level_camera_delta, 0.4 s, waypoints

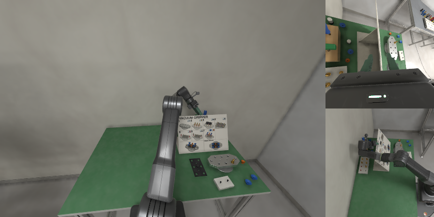R 302 474 760, 60 72 -36, 8 -50 -86, 40. Base. Camera 1601, 0 49 87, 100 0 0

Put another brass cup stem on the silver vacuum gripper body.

R528532485 B500500500
